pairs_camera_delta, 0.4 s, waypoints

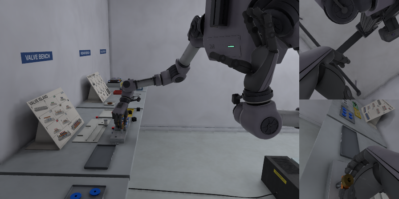R -167 156 1288, -1 97 26, -42 23 -88, 34, tips 15 22 124, 23 71 125, 5 71 125, -11 40 66, -27 38 59. L 188 -146 485, -78 -60 -19, -63 76 15, 96, tips 15 12 123, 26 -105 124, 5 -106 125, -16 -106 122, -40 -102 103. Base. Camera 545, 1 -97 -24

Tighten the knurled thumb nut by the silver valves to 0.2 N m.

R: position x=-3 y=-1 z=-1 rotation rx=+0.1 ry=-47.4 rz=-12.3 grip=-1 thumb thumb_x=-1 thumb_y=+0 thumb_z=+0 index index_x=+0 index_y=+0 index_z=+0 middle middle_x=+0 middle_y=+1 middle_z=+0 ring ring_x=+0 ring_y=+0 ring_z=+0 little little_x=+0 little_y=+0 little_z=+0 | L: position x=+0 y=+0 z=+0 thumb thumb_x=+0 thumb_y=+0 thumb_z=+0 index index_x=+0 index_y=+0 index_z=+0 middle middle_x=+0 middle_y=+0 middle_z=+0 | base forward=+0 left=+0 turn_left=+0.0
